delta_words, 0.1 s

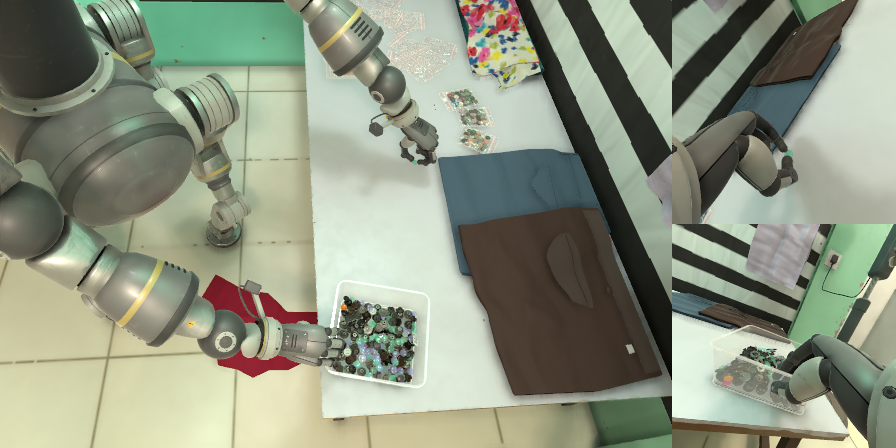R 36 795 249, 50 82 27, 86 -43 -28, 0, tips 13 31 104, 18 43 105, 3 44 105, -10 45 103, -23 51 91. L 222 803 647, 1 100 -2, -94 2 35, 2, tips 15 -28 91, 15 -47 92, 5 -38 54, -8 -36 48, -18 -35 44. Camera 1150, 5 86 51, 100 -5 0

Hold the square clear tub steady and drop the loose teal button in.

R right 0 tipaway 0 close 1t501512496i498495497m500497499r500496498l500500500 L left 7 up 29 near 27 tipnear 2 cw 6 tipright 3 close 2t501495498i501505498r500501500l500500500
